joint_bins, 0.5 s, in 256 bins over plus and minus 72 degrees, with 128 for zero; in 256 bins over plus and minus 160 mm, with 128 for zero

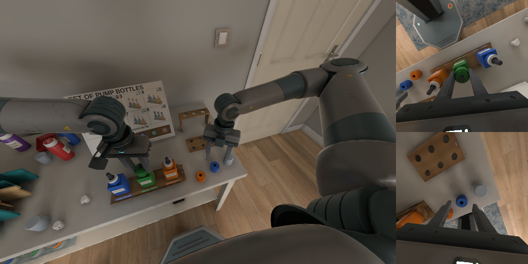R joints 97 51 -107 137 -89 75 -60, 413 -204 874, -11 8 -99, -58 -81 0, 66. L joints 98 31 -96 134 -87 84 85, 435 97 928, 0 0 -100, 29 96 0, 42. Torso joints 658. Base. Camera 153 -27 1384, 64 -22 -74, -32 -95 1

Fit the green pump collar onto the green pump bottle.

128 128 128 128 128 128 128 131 127 128 130 128 128 130 29 75 128 128 128 128
